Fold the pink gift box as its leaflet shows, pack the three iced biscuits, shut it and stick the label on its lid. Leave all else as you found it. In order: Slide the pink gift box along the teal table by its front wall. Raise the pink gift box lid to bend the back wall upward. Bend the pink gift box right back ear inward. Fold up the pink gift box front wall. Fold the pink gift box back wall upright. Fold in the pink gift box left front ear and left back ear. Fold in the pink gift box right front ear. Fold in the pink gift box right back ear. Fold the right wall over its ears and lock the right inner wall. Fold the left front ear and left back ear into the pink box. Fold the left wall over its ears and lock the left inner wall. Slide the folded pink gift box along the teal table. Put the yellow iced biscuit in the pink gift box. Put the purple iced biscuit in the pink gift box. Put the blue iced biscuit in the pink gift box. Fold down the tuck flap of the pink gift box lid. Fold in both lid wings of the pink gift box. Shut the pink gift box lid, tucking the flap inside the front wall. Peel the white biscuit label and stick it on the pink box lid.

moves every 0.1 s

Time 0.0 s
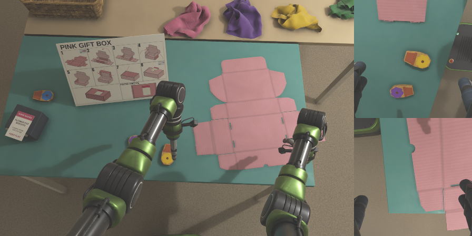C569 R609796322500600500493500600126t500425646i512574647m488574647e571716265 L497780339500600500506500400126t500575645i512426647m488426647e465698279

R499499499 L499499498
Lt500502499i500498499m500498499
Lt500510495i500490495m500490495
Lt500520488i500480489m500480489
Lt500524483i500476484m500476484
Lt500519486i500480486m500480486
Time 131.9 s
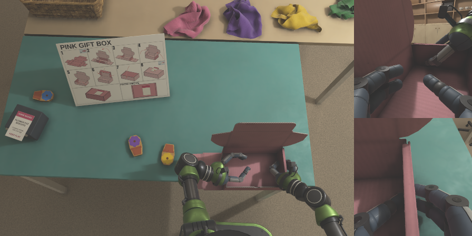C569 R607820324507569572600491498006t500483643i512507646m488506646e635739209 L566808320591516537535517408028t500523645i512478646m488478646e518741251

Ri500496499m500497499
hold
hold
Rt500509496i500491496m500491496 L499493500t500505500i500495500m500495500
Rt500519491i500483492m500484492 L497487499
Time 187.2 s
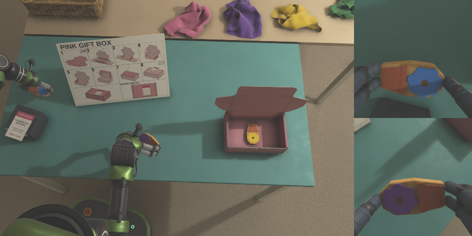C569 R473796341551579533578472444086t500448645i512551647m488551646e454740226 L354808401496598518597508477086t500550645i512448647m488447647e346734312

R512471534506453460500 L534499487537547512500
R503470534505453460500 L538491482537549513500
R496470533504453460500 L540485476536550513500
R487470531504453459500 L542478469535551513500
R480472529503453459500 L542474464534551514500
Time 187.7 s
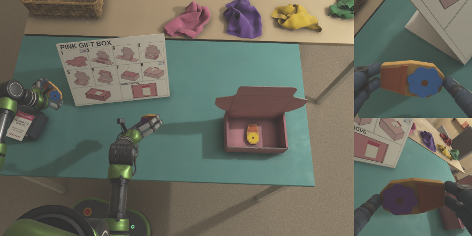C569 R473783356550542576568427496086t500448645i512551647m488551646e455740227 L371802393512575565555550433086t500550645i512448647m488447647e350741285

R473476525502453460500 L542469456533552515500
R469479522502453460500 L541466449532552516500
R464484516501453460500 L539464442530552516500
R464488511501456462500 L536463437529551517500
R473493506500469473500 L531463432528551517500
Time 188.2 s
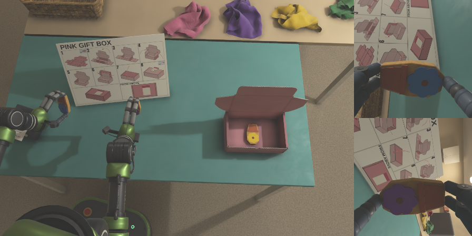C569 R458775365507523597509403522086t500448645i512551647m488551646e455741228 L389787370551550570489585448086t500550645i512448647m488447647e346740259

R486497502500483486500 L526465433526548517500
R495499500 L516475452518534512500
L508487475
hold
L501500499501501500500
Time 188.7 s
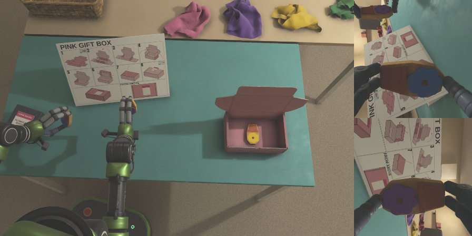C569 R455775365500522597500403522086t500448645i512551647m488551646e455741228 L395779355569546557462589475086t500550645i512448647m488447647e341736245

L500500500
hold
hold
B500497501
B500492502
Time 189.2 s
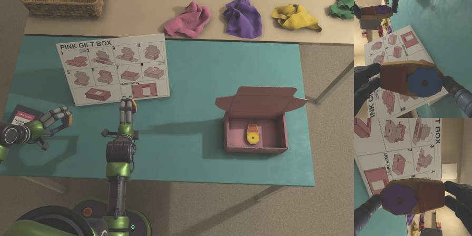C569 R455775365500523597500403523086t500448645i512551647m488551646e455741228 L395779355569545557462589475086t500550645i512448647m488447647e342736244

B500485503
B501479504
B501473505
B501468506
B501463507
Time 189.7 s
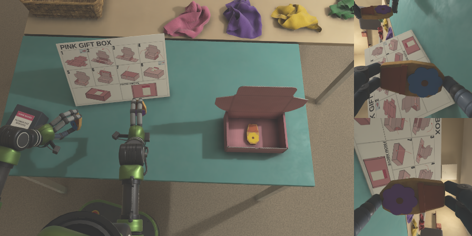C569 R466775363498523597500403523086t500448645i512551647m488551646e467741226 L406779351568545558462589474086t500550645i512448647m488447647e353736240

B501458509
B501453510
B502448511
B502444511
B502440512
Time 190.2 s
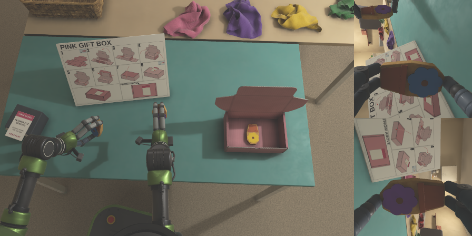C569 R487775359495523597499403522086t500448645i512551647m488551646e492741223 L427779345566545560464589473086t500550645i512448647m488447647e377736232

B502437513
B502434514
B502431514
B502429514
B503428514
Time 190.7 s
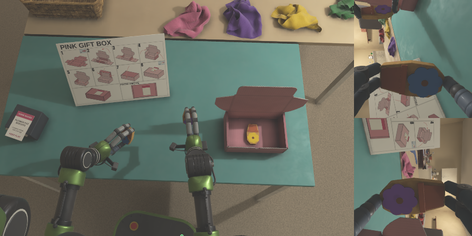C569 R515775354490522597498403522086t500448645i512551647m488551646e526741219 L456779338562545564465589471086t500550645i512448647m488447647e412736223

B503427515
B503426515
B502426515
B502427515
B502428515
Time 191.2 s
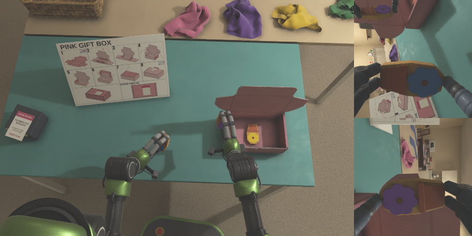C569 R547775351484522596496403522086t500448645i512551647m488551646e565741216 L488779331559545567466589469086t500550645i512448647m488447647e450736214

B503430514
B503431514
B503434514
B502436513
B502440512
